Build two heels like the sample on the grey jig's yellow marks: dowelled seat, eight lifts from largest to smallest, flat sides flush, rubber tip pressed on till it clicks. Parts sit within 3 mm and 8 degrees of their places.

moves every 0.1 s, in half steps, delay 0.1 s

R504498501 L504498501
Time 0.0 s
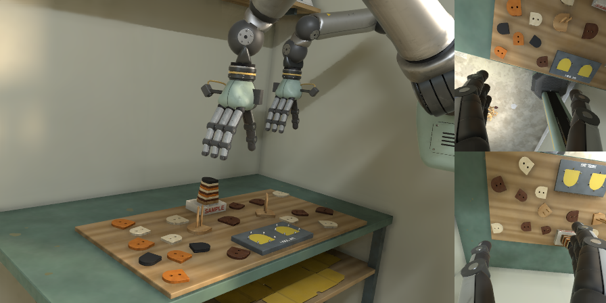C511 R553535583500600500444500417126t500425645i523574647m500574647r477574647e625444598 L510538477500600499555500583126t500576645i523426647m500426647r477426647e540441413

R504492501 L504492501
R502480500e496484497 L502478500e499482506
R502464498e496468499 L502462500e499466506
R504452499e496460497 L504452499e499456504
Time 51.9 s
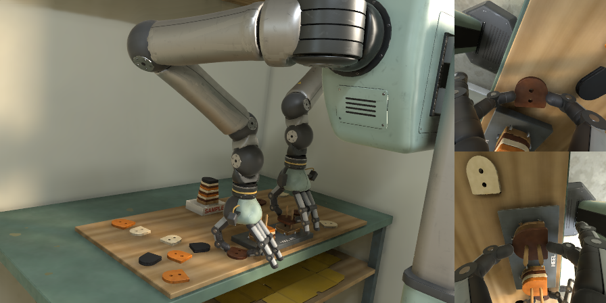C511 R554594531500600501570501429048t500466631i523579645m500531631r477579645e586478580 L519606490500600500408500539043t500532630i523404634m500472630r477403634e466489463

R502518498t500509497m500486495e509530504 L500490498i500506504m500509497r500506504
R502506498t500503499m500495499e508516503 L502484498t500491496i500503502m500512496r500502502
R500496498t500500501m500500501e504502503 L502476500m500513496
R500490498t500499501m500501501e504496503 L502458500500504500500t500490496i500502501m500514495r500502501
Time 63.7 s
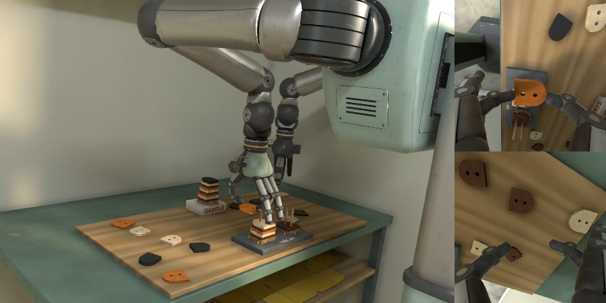C511 R556585605500600499528501596057t500462635i523597634m500537637r477598633e618476588 L525580505500600500427500568043t500531629i523421645m500471631r477422645e469477469

R522556589502532500500r500503498e462548495 L533508518500506498500
R518542568504524501500 L526506515m500515494
R512526545504516499500r500504496 L517506507502502500500
R505514525504510499500r500504497 L512504502
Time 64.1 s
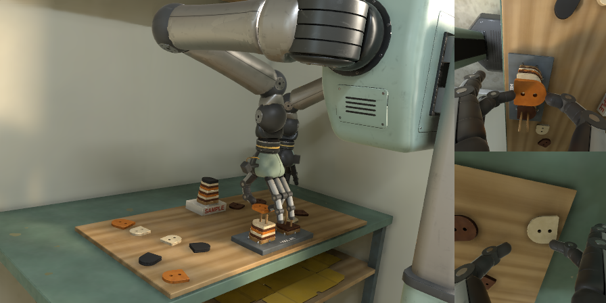C511 R561597626500600499552501586057t500462635i523598634m500537637r477599632e612485588 L533581510500600500429500570043t500531629i523423645m500471631r477422645e475479477

R501504508502504500500 L504500499500502500500
hold
R501498496
hold
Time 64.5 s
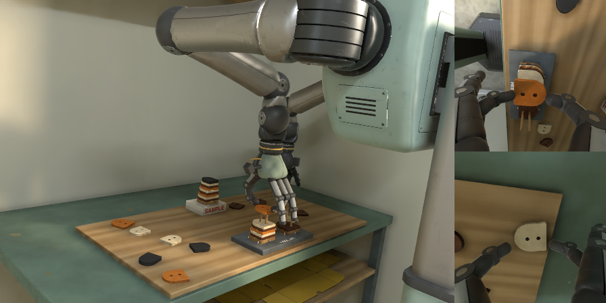C511 R562600630500600500555500583057t500462635i523598634m500537637r477602629e609488587 L534582511500600500430500571043t500531629i523423645m500471631r477422645e476479478

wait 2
R499496496 L499500496
R497496495 L497500495
hold
L499498496
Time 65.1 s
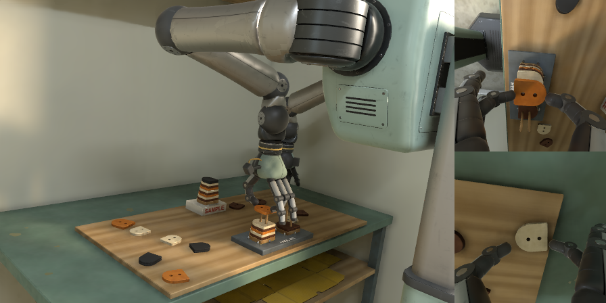C511 R562599630500600500555500583057t500462635i523598634m500537637r477602629e609488587 L534582511500600500430500571043t500531629i523423645m500471631r477422645e476480478

hold
hold
R502500498 L502500498496500501500
R502502502 L502502498492498501500
R499504504 L502504498
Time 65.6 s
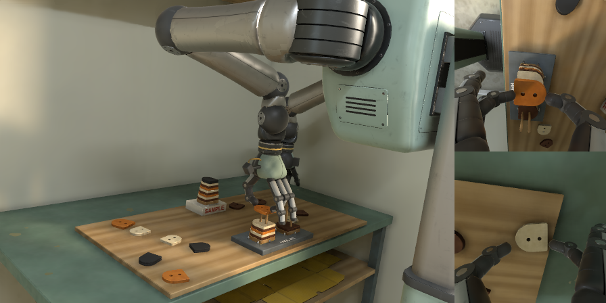C511 R562600630500600500555500583057t500462635i523598634m500537637r477602629e609488587 L534582510500600499430501571043t500531629i523423645m500471631r477422645e477479478

R500504502 L500508498
R500508498 L499512496
R501514496t500502498m500498498 L499514496
R501512496t500505494m500495494 L501518496
